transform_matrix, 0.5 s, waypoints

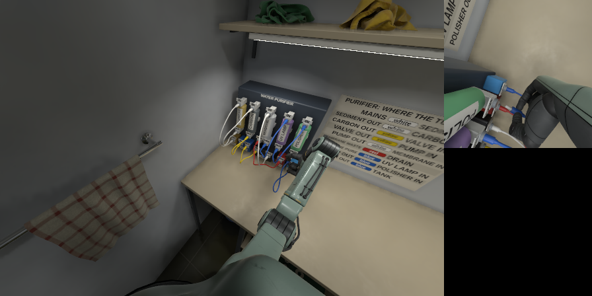R 121 -713 144, 79 -32 -53, -54 6 -84, 1, tips 23 41 128, 25 67 131, 8 55 75, -14 52 67. Base. Head -54 43. Camera 79 -68 756, 43 -59 -68, -81 -59 0
matrix: -0.299 -0.543 0.785 0.121 -0.947 0.064 -0.316 -0.713 0.121 -0.837 -0.533 0.144; gripper: 0.001; thumb: 0.023 0.041 0.128; index: 0.025 0.067 0.131; middle: 0.008 0.055 0.075; ring: -0.014 0.052 0.067
base: 0.000 0.000 0.000
head: -0.944 0.749

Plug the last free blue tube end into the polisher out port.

matrix: -0.221 -0.542 0.810 0.119 -0.974 0.090 -0.206 -0.727 0.039 -0.835 -0.548 0.144; thumb: 0.025 0.054 0.122; index: 0.027 0.055 0.124
